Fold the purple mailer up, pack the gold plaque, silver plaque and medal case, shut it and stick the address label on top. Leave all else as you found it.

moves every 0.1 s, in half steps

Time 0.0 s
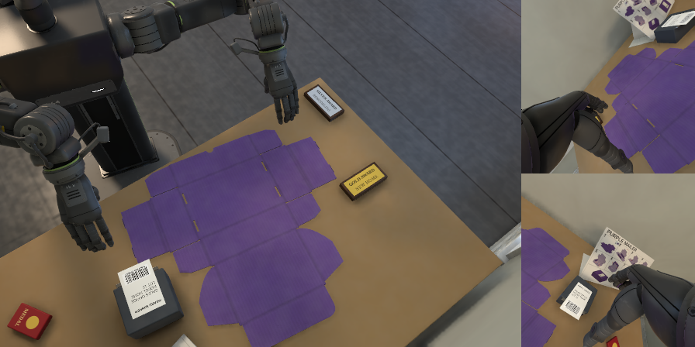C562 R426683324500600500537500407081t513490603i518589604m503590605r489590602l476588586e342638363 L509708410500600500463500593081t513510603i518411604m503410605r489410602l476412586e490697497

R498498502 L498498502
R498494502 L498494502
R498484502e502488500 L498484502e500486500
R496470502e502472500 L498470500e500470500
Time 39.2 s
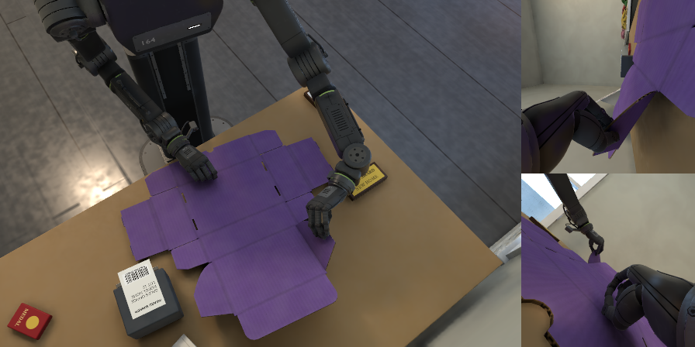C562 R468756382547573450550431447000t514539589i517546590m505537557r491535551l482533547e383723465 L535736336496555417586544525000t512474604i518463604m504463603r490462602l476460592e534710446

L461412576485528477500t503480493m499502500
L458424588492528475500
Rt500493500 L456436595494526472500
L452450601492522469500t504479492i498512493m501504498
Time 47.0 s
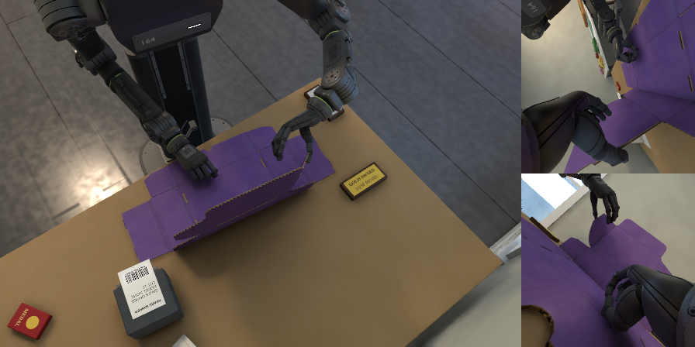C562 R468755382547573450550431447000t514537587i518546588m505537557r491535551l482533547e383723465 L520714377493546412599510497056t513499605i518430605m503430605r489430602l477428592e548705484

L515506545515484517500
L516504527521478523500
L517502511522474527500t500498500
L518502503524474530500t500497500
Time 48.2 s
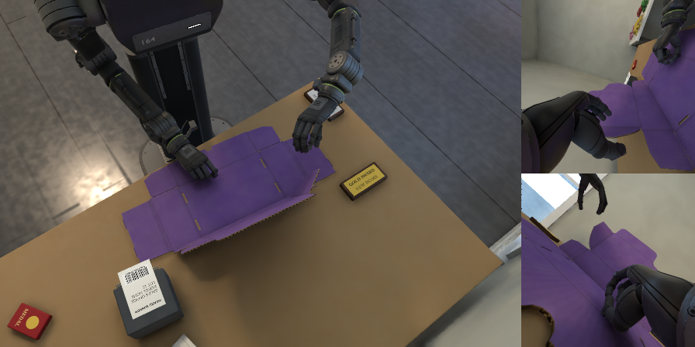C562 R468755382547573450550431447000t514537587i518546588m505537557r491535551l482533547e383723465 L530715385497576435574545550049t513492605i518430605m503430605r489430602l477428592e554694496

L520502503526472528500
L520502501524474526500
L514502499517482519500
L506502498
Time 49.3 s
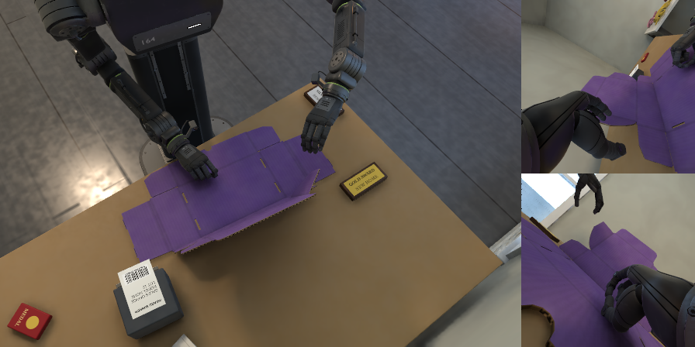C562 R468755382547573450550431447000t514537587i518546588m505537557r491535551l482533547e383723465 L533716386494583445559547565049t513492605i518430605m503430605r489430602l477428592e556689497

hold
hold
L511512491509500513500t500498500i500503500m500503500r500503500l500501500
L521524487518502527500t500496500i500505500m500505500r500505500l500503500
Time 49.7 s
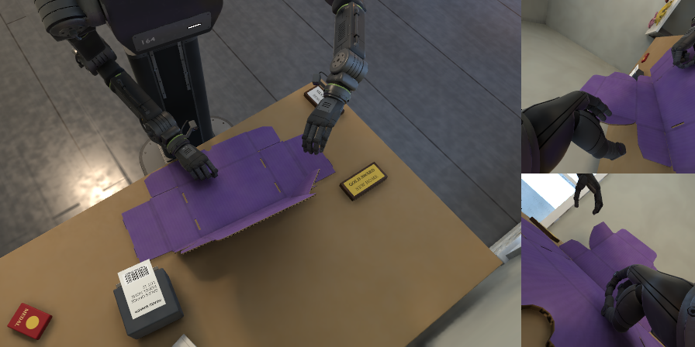C562 R468755382547573450550431447000t514537587i518546588m505537557r491535551l482533547e383723465 L533716386493584446559547566048t513491605i518431605m503431605r489431602l477429592e556690497

L529532484526504538500i500505500r500505500
L531534482526504540500t500496500i500505500m500505500r500505500l500503499
L531534482528504540500t500496500i500505500m500505500r500505500l500503500
L531536482528504540500t499496500i500505500m500505500r500505500l500504500
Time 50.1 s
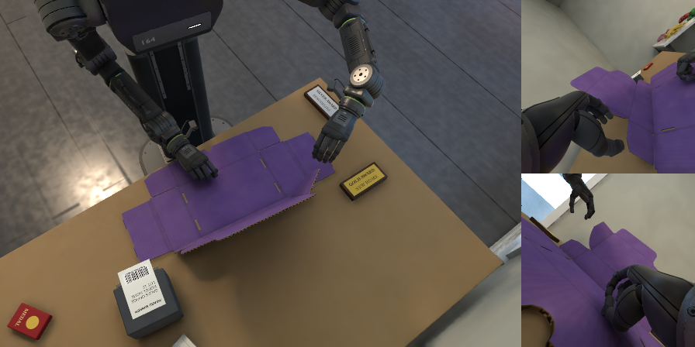C562 R468755382547573450550431447000t514537587i518546588m505537557r491535551l482533547e383723465 L539723384469587461548549573035t513486605i518438605m503438605r489438602l477433592e554696490

L530540472528502540500t499495500i500505500m500505500r500505500l500505500
L529546460526500540500t500495500i500505500m500505500r500505500
L524554441526498540500t500495500i500506500m500505500r500505500l500504500
L518560429526498540500t500495500i500506500m500505500r500505500l500505500
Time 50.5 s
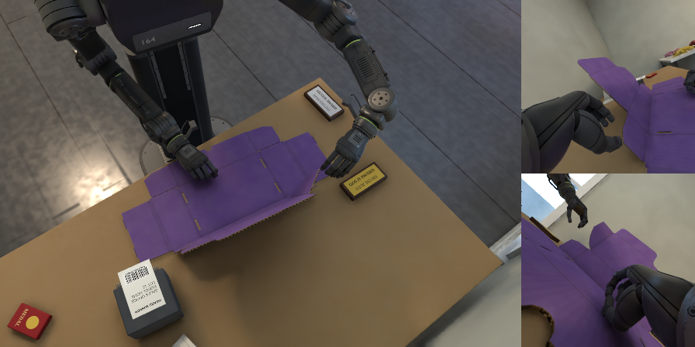C562 R468755382547573450550431447000t514537587i518546588m505537557r491535551l482533547e383723465 L543731378448581474536548580023t513480605i518445606m503444605r489444602l477439592e552701477

L505562422526498538500t500494500i500506500m500505500r500505500
L485558421524500536500t500494500i500506500m500505500r500505500l500505500
L446546427518502527500t500494500i500506500m500505500r500505500l500505500
L414532435513504521500t500494500i500506500m500505500r500505500l500505500
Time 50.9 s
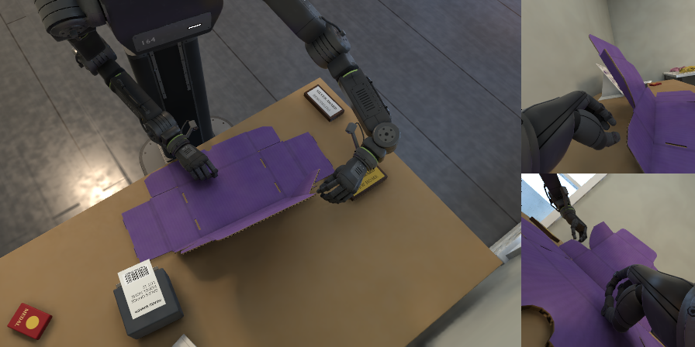C562 R468755382547573450550431447000t514537587i518546588m505537557r491535551l482533547e383723466 L540739367432572484527545585011t513474605i518452606m503450605r489450602l477444592e545704456

L409522450505504512500t500494500i500506500m500505500r500505500l500505500
L422516463t500494499i500505499m500505500r500505500l500505500e475514480
L438514472t500494499m500505500r500505500l500505500
L447512477m500502500l500506500
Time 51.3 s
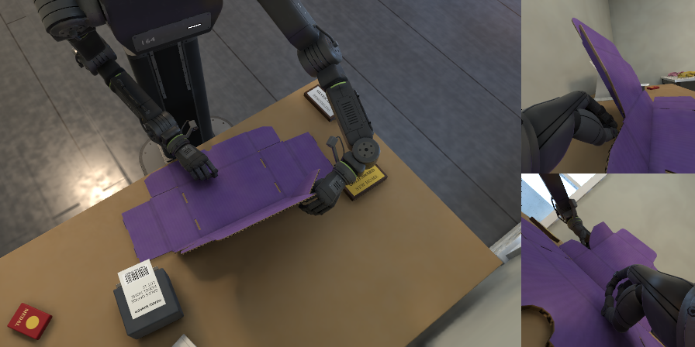C562 R468755382547573450550431447000t514537587i518546588m505537557r491535551l482533547e383723466 L525742359428568487527544586000t513467604i518457605m503457605r489457602l477452592e540707450

L463508484t501492497i499505498m500501499l500505500
Lt502481492i499512496m501504498
Lt503479490i499513495m501505497
L498502498t502489496i498508497m500502499
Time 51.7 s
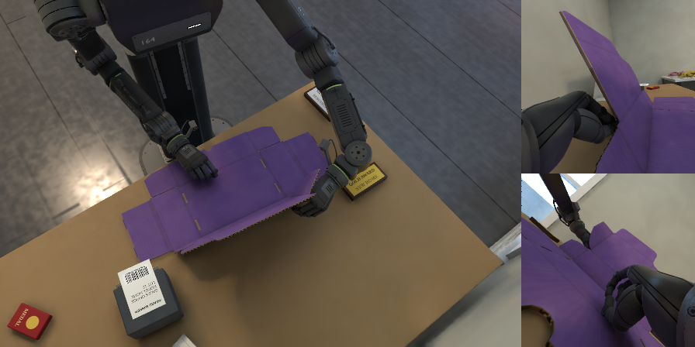C562 R468755382547573450550431447000t514537587i518546588m505537557r491535551l482533547e383723465 L522743358428568487527544586000t512459602i521461604m504457605r489458602l477456592e538708450

Lt501501501i497501500m500501500
Lm500501500
L494492506502500498500t501501500i500501500
L481476519506502498500
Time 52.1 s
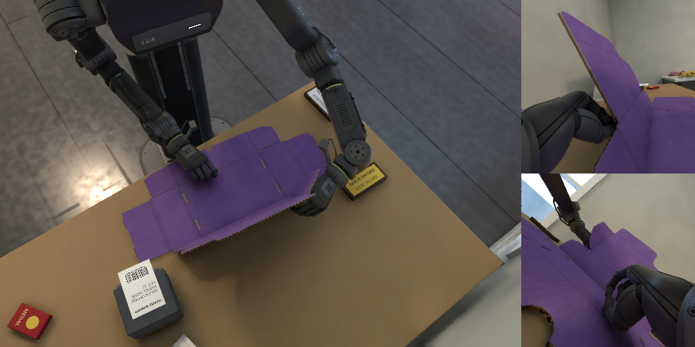C562 R468755382547573450550431447000t514537587i518546588m505537557r491535551l482533547e383723466 L521742358429569487527544586000t511462603i519459605m503457605r489458602l477456592e539708450

L468464534508504497500i501500500
L459458544510504495500t501500500i500501500
L459464550509502487500i500502500r500502500l500501500
L458478558509498479500r500504500l500504500
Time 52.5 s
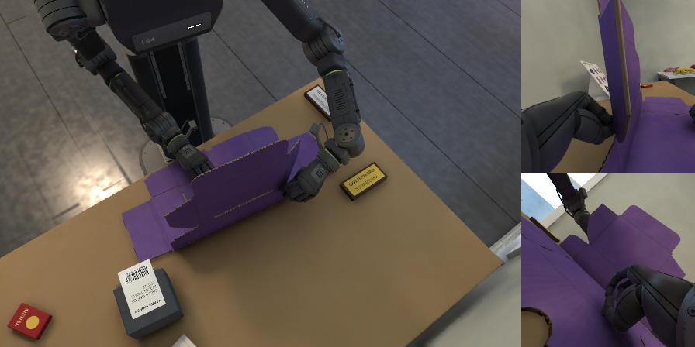C562 R468755382547573450550431447000t514537587i518546588m505537557r491535551l482533547e383723465 L515736366433574492530537588000t511462603i519460605m503457605r489459602l476456592e543708460

L460494564506496472500
L460506566500494472500m500501500
L462520564494492474500e525480576
L464530562487490477500
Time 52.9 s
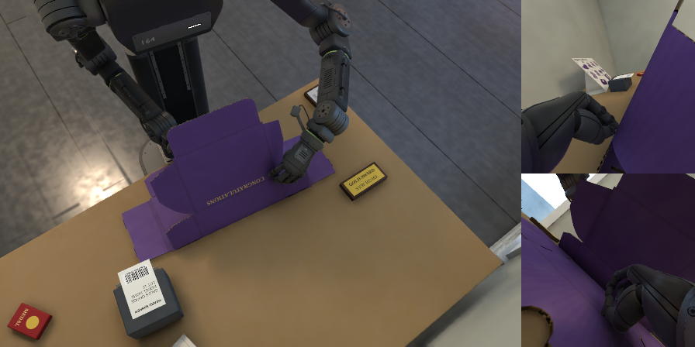C562 R468755382547573450550431447000t514537587i518546588m505537557r491535551l482533547e383723465 L510737376445583490532532589000t511462603i520459605m503457606r489462602l476460592e549704473

L469536554485490481500t501497499i499504499m500502499
L475538541487494487500
L484534525492496494500
L489528515t502499500
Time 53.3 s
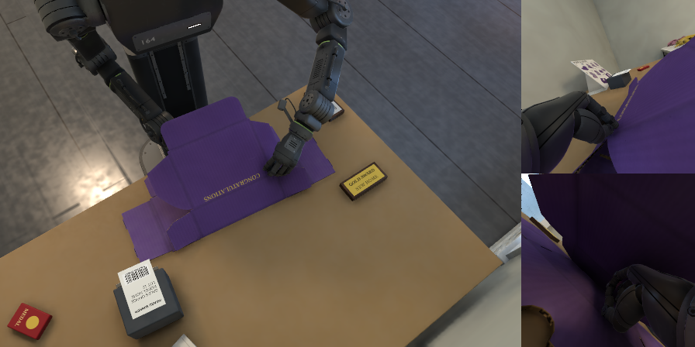C562 R468755382547573450550431447000t514537587i518546588m505537557r491535551l482533547e383723465 L506742383454586480530537588000t511459601i520459605m503456606r489462602l476460592e550703483

L489524511i498505498
L489524509t503499501i497506498m501504498
L492520507r500501499
hold
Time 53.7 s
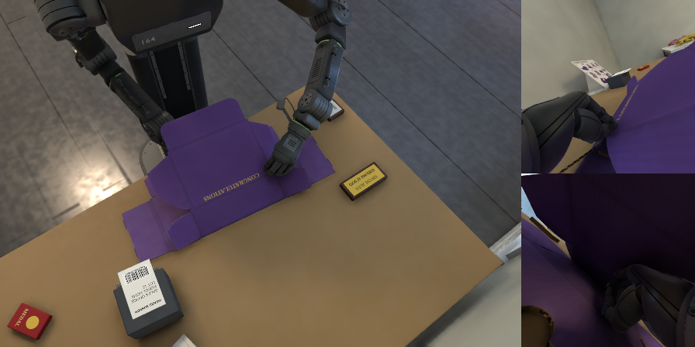C562 R468755382547573450550431447000t514537587i518546588m505537557r491535551l482533547e383723465 L506743385454586478530538588000t510457602i518458606m503453606r489461602l476460592e549704484

hold
hold
Rl501501499
hold
hold
Rm500500499
hold
hold
Rr500500499
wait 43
L501494484510506505500t503503501i499505498m500505498r501500500l500499500
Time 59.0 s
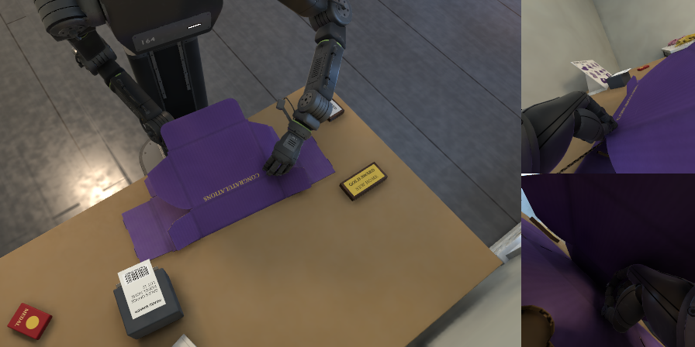C562 R468755382547573450550431447000t514537587i518546588m506537557r492535550l482534546e383723465 L506743385454586478530538588000t510457602i518458606m503453606r489460602l476460592e549704485

L512470463515510509500t503511502i500494501m500498499r500493501l499493501
L526458439517512517500t503520503i501487501m500494499r499483501l499484501
L537458424516512525500t503521503i500484501m500488500r499483500l500481500
L541470418512512531500t502517501i500487499m500490500r501488500l501487499
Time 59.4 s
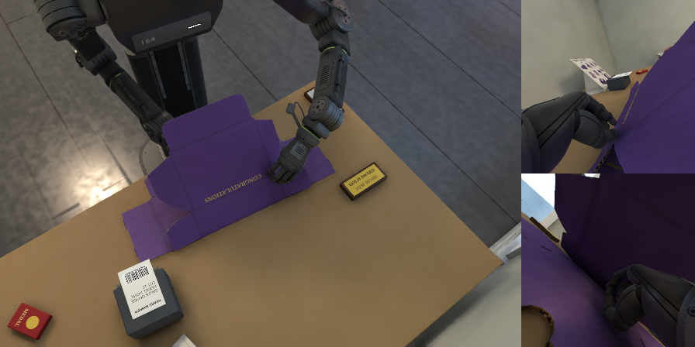C562 R468755382547573450550431447000t514537587i518546588m506537557r492535550l482534546e383723465 L508739379448584487532533589006t512469604i518451607m503450605r488450603l475449593e549704475

Rr500500501 L541482418504510534500i499493499r501494499
Rm500500501 L541498422496506532500t500504500
L542508432492502528500t499501500
L562502468493500518500
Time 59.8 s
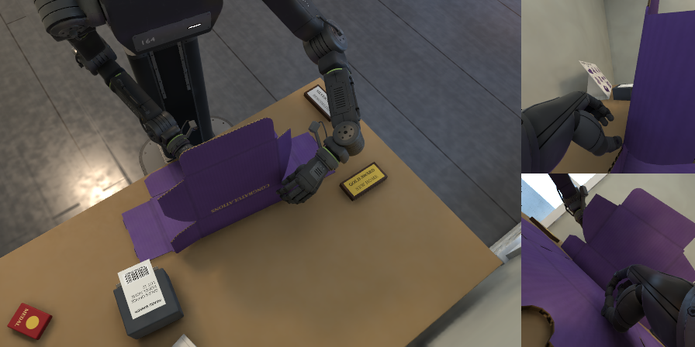C562 R468755382547573450550431447000t514537587i518546588m505537557r492535551l482534546e383723466 L516736365430571492530539587027t513481604i517442606m503442605r489441602l476440592e544707459

L586492503t500499500
L604484535
L607484549
L587482552495498492500e536474540
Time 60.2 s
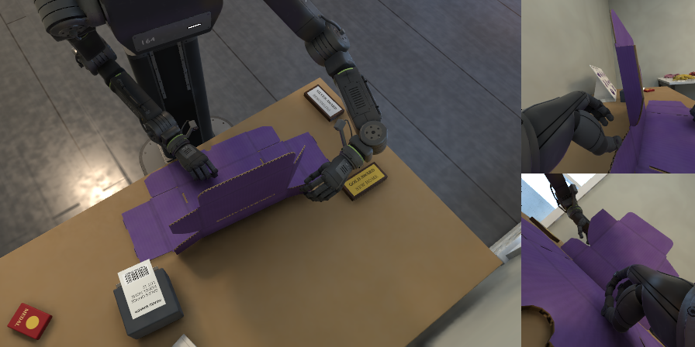C562 R468755382547573450550431447000t514537587i518546588m505537557r492535551l482534546e383723466 L532733368428568490528542586026t513480604i517442606m503442605r489441602l476440592e546705459

L559482550489498481500
L529480548484498469500
L509480547480498463500
L499480546476498460500
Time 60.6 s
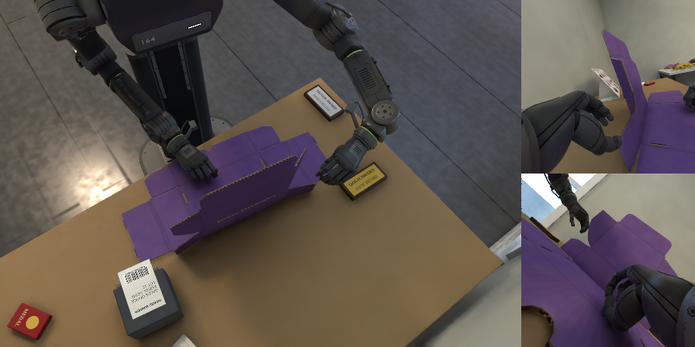C562 R468755382547573450550431447000t514537587i518546588m505537557r492535551l482534546e383723465 L540730377439577483533544583026t513480604i517442606m503442605r489441602l476440592e551701471

L495480546477498458500
L493478550477498458500
L489476553479500459500
L470468566487500457500
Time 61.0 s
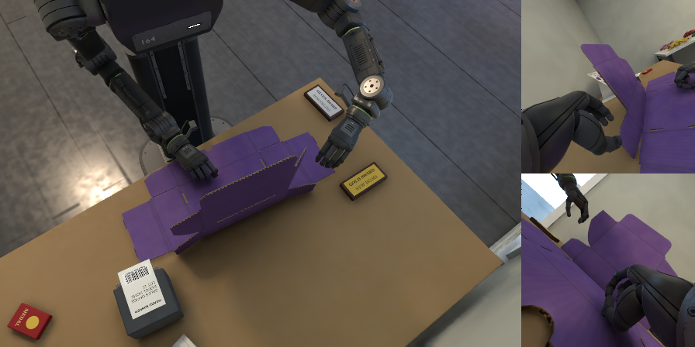C562 R468755382547573450550431447000t514537587i518546588m505537557r492535551l482534546e383723465 L540727384458586472542546578026t513480604i517442606m503442605r489441602l476440592e554696486

L453462573493502459500
L456468555498502472500
L472482528e514452531
Le507480508
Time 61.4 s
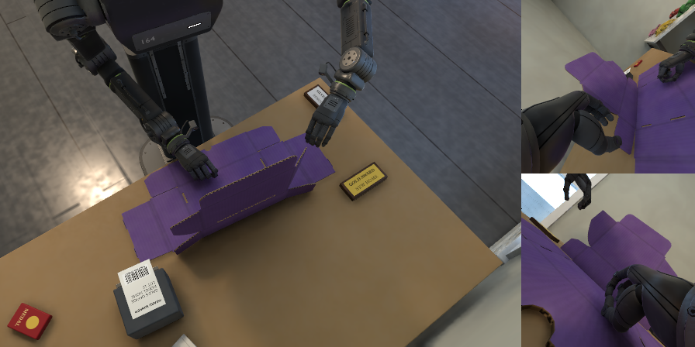C562 R468755382547573450550431447000t514537587i518546588m505537557r492535551l482534546e383723465 L534721395478592468552539576026t513480604i517442606m503442605r489441602l476440592e558684499

hold
L500502496
hold
L504488494504498506500t500505500i500494500m500494500r500495500l501494500
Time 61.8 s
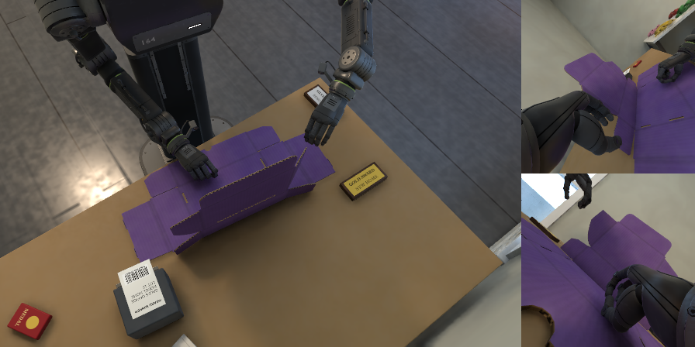C562 R468755382547573450550431447000t514537587i518546588m505537557r492535551l482534546e383723465 L534721396478592468552539576026t513480604i517442606m503442605r489441602l476440592e558683499

L513464487507496516500t500511500i500489500m500488500r500489500l501489500
L523440481510494525500t500516500i500484500m500485500r501487500l501487500
L527428478512494531500t500515500i500485500m500485500r500486500l500489498
L518434473508488529500r500490500
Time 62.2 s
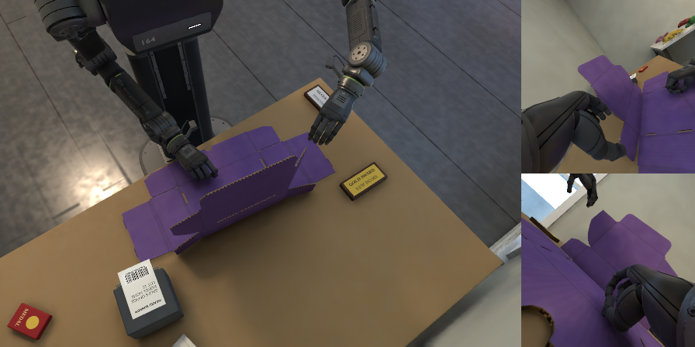C562 R468755382547573450550431447000t514537587i518546588m505537557r492535551l482534546e383723465 L537713394467590472545541579057t513495605i517425606m503426605r490427602l477424592e559683496

L500452468503476522500l500496498
L484468465499466518500
L476476464497462516500
L474478464495460514500
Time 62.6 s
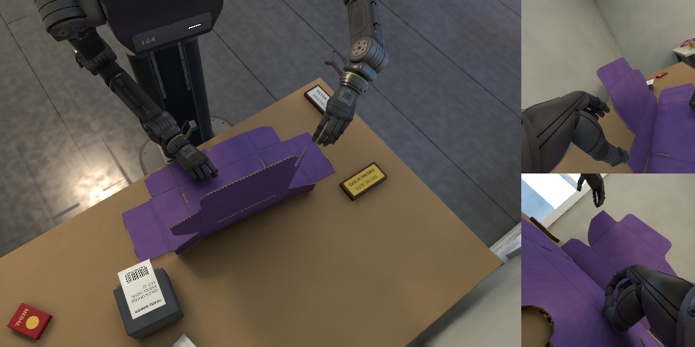C562 R468755382547573450550431447000t514537587i518546588m505537557r492535551l482534546e383723465 L536705389462586466526545586066t513500604i517421606m503421605r489421602l478424591e560681496

L474480464493460514500
L472480464493460514500
L470480464493460514500
L468478462493462514500
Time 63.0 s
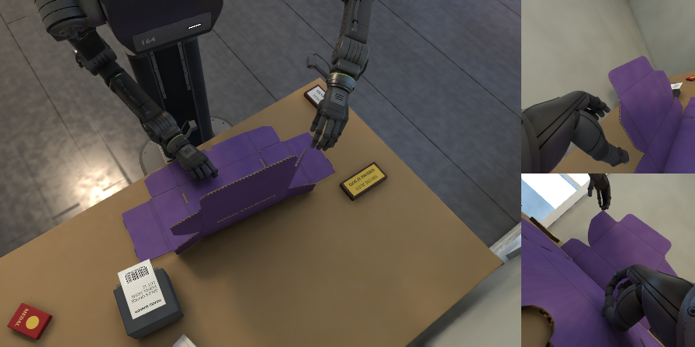C562 R468755382547573450550431447000t514537587i518546588m505537557r492535551l482534546e383723465 L531702383465582455501549587066t513500604i517421606m503421605r489421602l478423591e561679495

L470476462493460514500
L472476462493458514500e460596465
L476478462495458514500e449606457
L480488463495466512500e451592455
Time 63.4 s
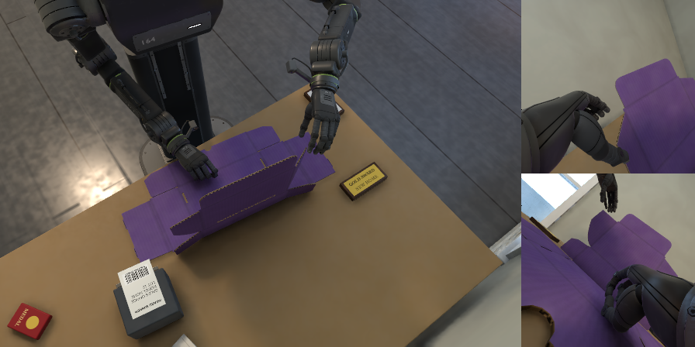C562 R468755382547573450550431447000t514537587i518546588m505537557r492535551l482534546e383723465 L526698377470578444478551583066t513500604i517421606m503421605r489421602l478423591e555694490

L484504467e460564461
L488520471500492502500
L490528473502500500500
L490532473
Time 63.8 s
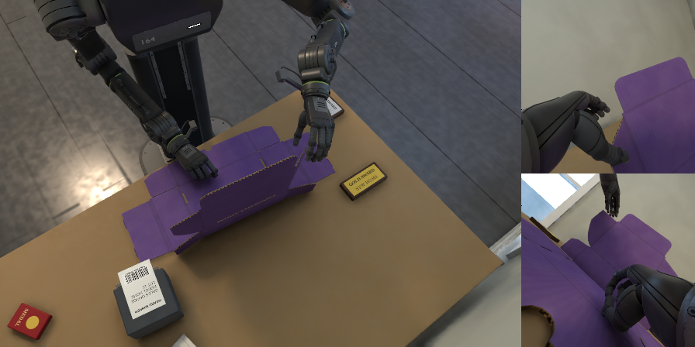C562 R468755382547573450550431447000t514537587i518546588m505537557r492535551l482534546e383723465 L524699372472576441469551580066t513500604i517421606m503421605r489421602l478423591e550703484

L490532473502504500500
L489530477502508500500
L487530483504516498500
L487528489506522496500
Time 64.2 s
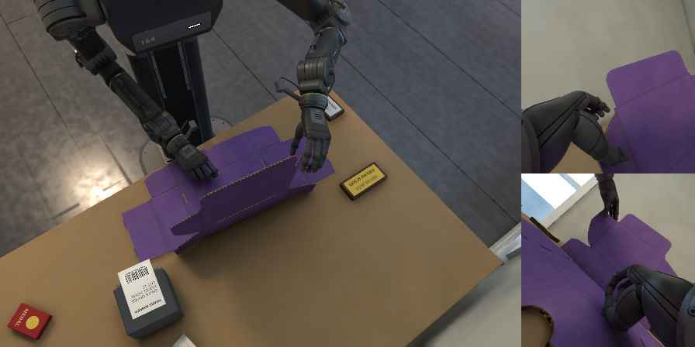C562 R468755382547573450550431447000t514537587i518546588m505537557r492535551l482534546e383723465 L522704368470577444473550582066t513500604i517421606m503421605r489421602l478423591e549704481

L486526493508524497500
L490520495508520497500
hold
L498506498
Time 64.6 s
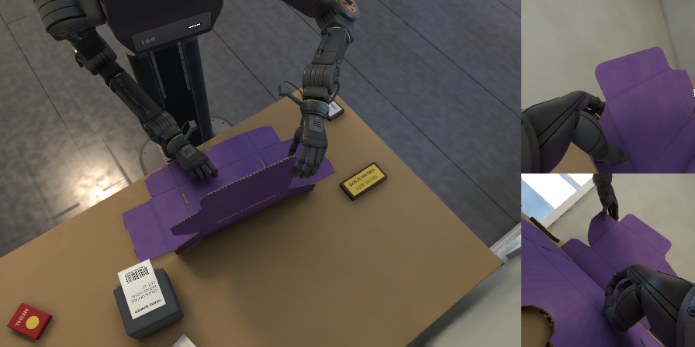C562 R468755382547573450550431447000t514537587i518546588m505537557r492535551l482534546e383723465 L520708368465580451484547587066t513500604i517421606m503421605r489421602l478423591e553699480

hold
hold
L498502496
L498502496500502498500
L500500498502512494500
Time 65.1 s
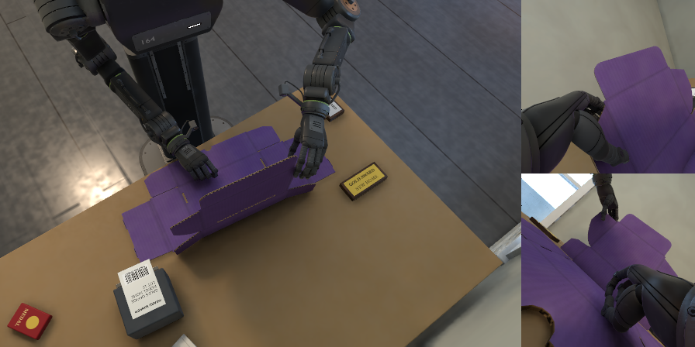C562 R468755382547573450550431447000t514537587i518546588m505537557r492535551l482534546e383723465 L520708368465580451486547587066t513500604i517421606m503421605r489421602l478423591e553699480

L502498502505522488500
L506496502505528484500
L508496502503530482500
L510496499501532482500
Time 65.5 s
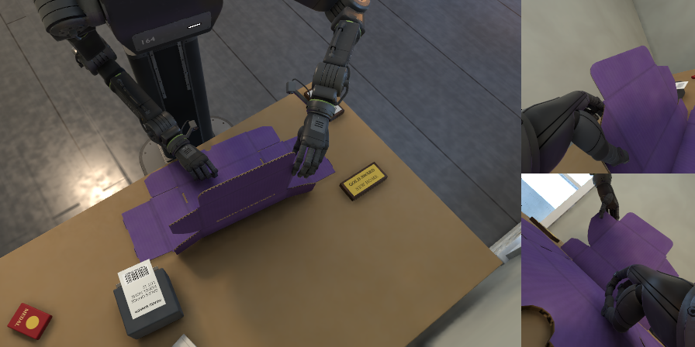C562 R468755382547573450550431447000t514537587i518546588m505537557r492535551l482534546e383723465 L521708369465584459504545589066t513500604i517421606m503421605r489421602l478423591e558691479

L510498497497532480500
L510498493495532480500
L510500493493530480500
L511500491489530483500
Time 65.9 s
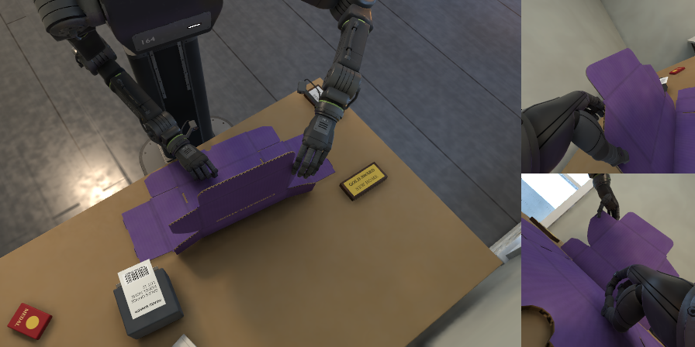C562 R468755382547573450550431447000t514537587i518546588m505537557r492535551l482534546e383723465 L523708369468587463526546585066t513500604i517421606m503421605r489421602l478423591e560687476

L509500491485530485500
L509502491483530485500
L509504491481530487500t499500500i500501500
L507504488479528489500
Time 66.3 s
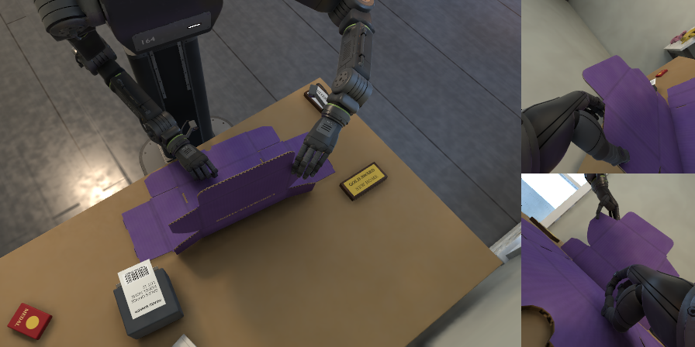C562 R468755382547573450550431447000t514537587i518546588m505537557r492535551l482534546e383723465 L525708368468586459544551574066t514499604i517421606m503421605r489421602l478423591e559688474

L507506488476528493500t498501500i501501499
L507508488476528495500
L507508488474528496500t497501500
L505508486474526498500
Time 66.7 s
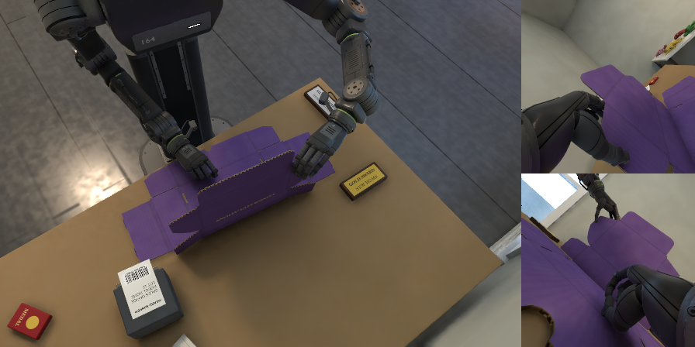C562 R468755382547573450550431447000t514537587i518546588m505537557r492535551l482534546e383723465 L526708366463580453557559557067t513500605i518421605m503421605r489421602l478423591e556694472

Rt500492502 L505508486472526500500
L503510486472526504500t498500500i501500501
L503510486472524506500
L501508490480516505500
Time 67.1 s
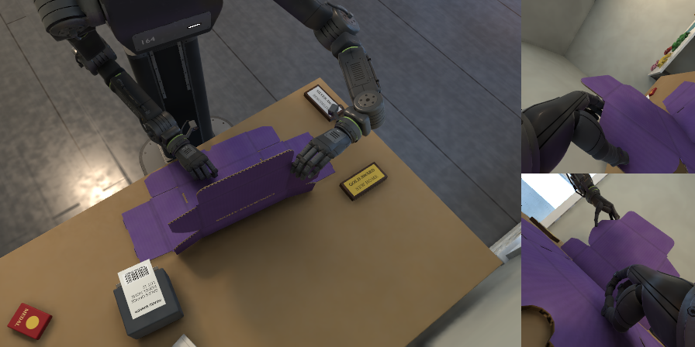C562 R468755382547573450550431447000t514537587i518546588m505537557r492535551l482534546e383723465 L526709364454571446562569538069t512501605i518418605m503421605r489421602l478423591e551700467

Li500503501l499497499
Lt499499500r500502500l499498499
Lt500494501i500506501m500502500r500505500l499502501
Lt501489501i500508501m500503500
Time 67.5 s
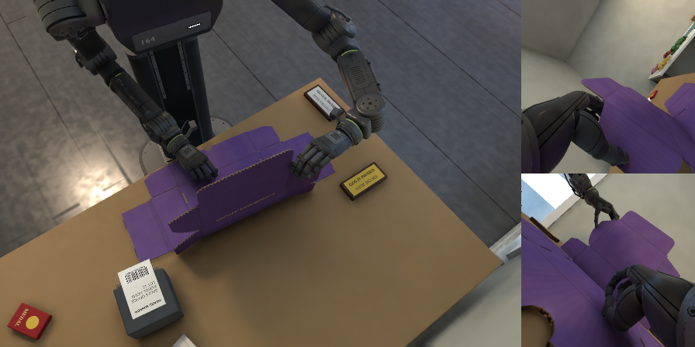C562 R468755382547573450550431447000t514537587i518546588m505537557r492535551l482534546e383723465 L526709364453569445562570534066t513499605i517419605m503422605r489424602l477423591e550702465

Lt501488501i500508501
Lm500502500r500502500
Lt499495500r500502500l500502500
Lt499500499i501504500
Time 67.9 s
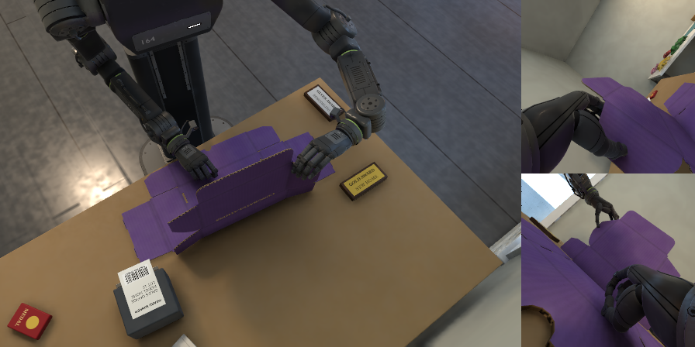C562 R468755382547573450550431447000t514537587i518546588m505537557r492535551l482534546e383723465 L526709364453569445562570535057t514493606i517422605m503424605r489427602l477425592e550702465

Lt498502499i501503500
Lt498503499i501501500m500499500
L500502496t498504500
hold
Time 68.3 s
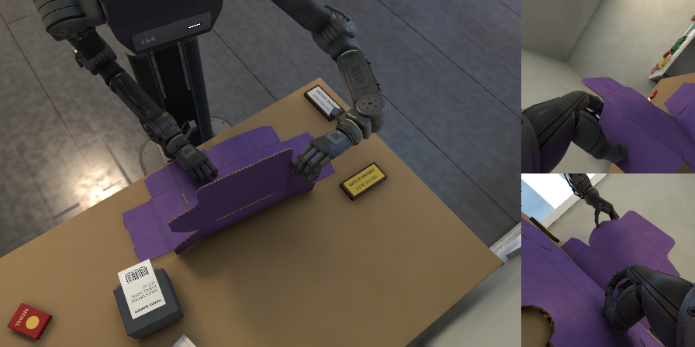C562 R468755382547573450550431447000t514537587i518546588m505537557r492535551l482534546e383723465 L526709364453569445562570535061t514496605i517422605m503424605r489427602l476426592e550702465

Lt498503500
hold
Lm500499500
L498500498506496498500i500501500
L496498502518486495500
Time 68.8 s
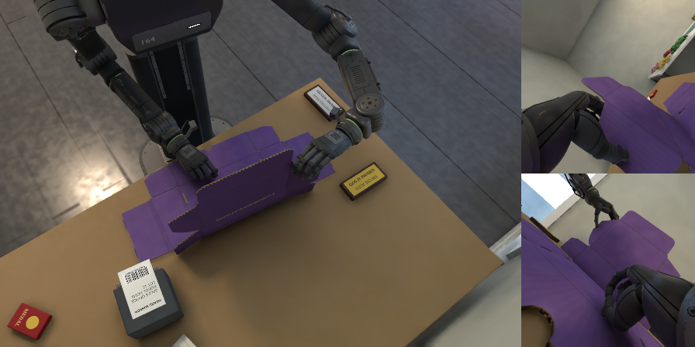C562 R468755382547573450550431447000t514537587i518546588m505537557r492535551l482534546e383723465 L526709364454570446562569537063t514498605i517422605m503423605r489427602l476426592e550701465

L494496506528478494500t499501500
L494494508532472494500
L491492509532470498500e536450532
L492492507530468502500i501500500m500499500r500493500l500494498
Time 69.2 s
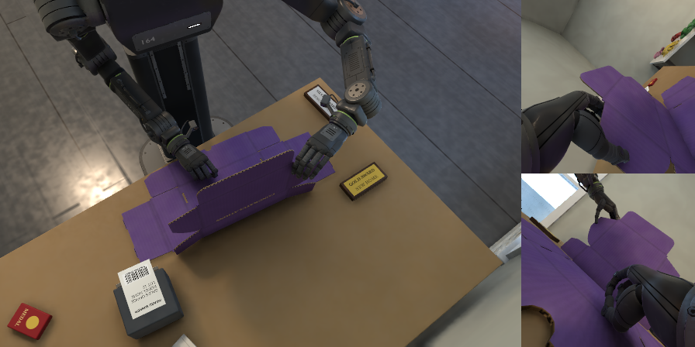C562 R468755382547573450550431447000t514537587i518546588m505537557r492535551l482534546e383723465 L526709366463580453557559556064t513499605i517422605m503423605r489427602l476426592e555695470

L490494507530466508500
L490496507527466510500r500495500
L491490509527464512500t499501499i500499500l501500500
L495480510525464514500
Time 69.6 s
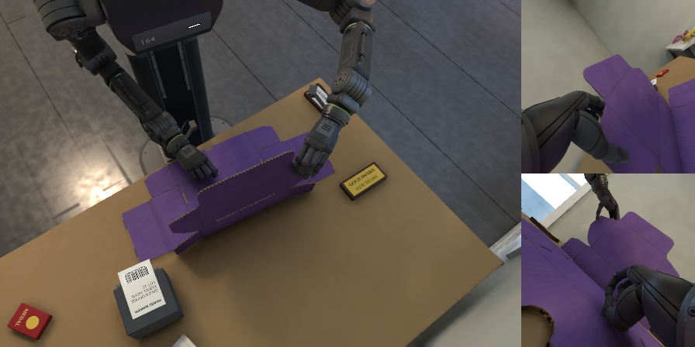C562 R468755382547573450550431447000t514537587i518546588m505537557r492535551l482534546e383723465 L525707368469586461538549578065t513499604i518422605m503422605r489421602l477421590e560687474

L505462514521464517500t500501500
L515438523517464521500
L522430533511472519500
Ri499500503 L525438546505486510500
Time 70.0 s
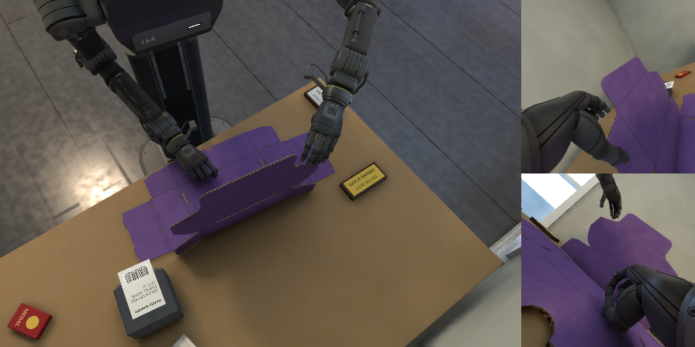C562 R468755382547573450550431447000t514537587i518546588m505537557r492535551l482534546e383723465 L527697373467586462517545588066t513500605i518422605m503422605r489421602l477422590e563679480

L525460554500502498500
L520484559497520488500
L518502561495530480500
L518510561494536476500
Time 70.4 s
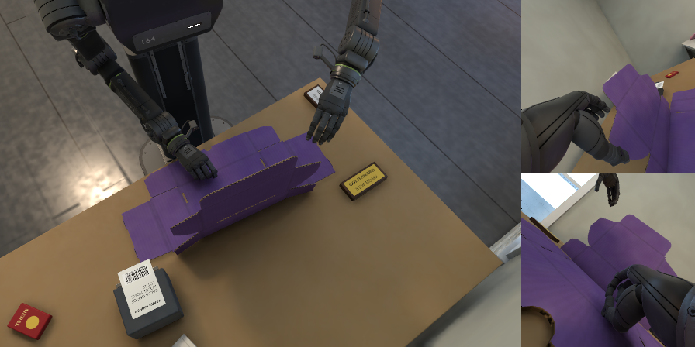C562 R468755382547573450550431447000t513537587i518545588m505537557r492535551l482534546e383723465 L531694384470588464529545584066t513500605i518422605m503422605r489421602l477422590e564671490

Ri500501503 L516516561492538475500
L512520559492538475500
L497540554494530476500
L473570542497518476500
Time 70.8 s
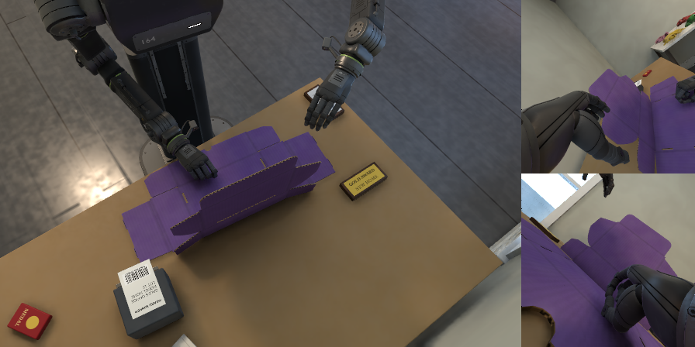C562 R468755382547573450550431447000t513537587i518545588m505537557r492535551l482534546e383723465 L533699395476590465552543574066t513500605i518422605m503422605r489421602l477422590e563665498

L456598535499508476500
L446612531501504476500
L452594523501502480500
L469556514
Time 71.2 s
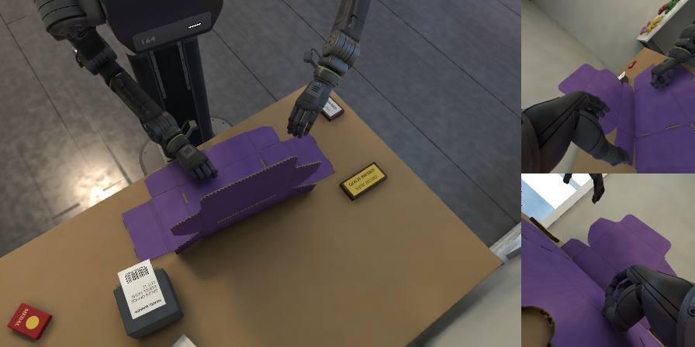C562 R468755382547573450550431447000t513537587i518545588m505537557r492535551l482534546e383723465 L526715400487593465558536573066t513500605i518422605m503422605r489421602l477422590e563666500

hold
hold
L498502496
hold
hold
